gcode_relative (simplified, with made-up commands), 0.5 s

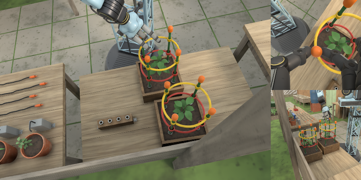R 315 259 437, -39 21 -90, 48 88 0, 18, tips 0 -21 174, 30 96 176, 0 21 177, -30 95 176. Base. Camera 903 534 1158, -36 -24 -90, -35 93 -11

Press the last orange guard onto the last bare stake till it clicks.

G91 G1 X0.0 Y-0.2 Z-5.2 A0.2 B0.0 C0.0 S2.9
M100 (middle) 0.0 0.7 2.3
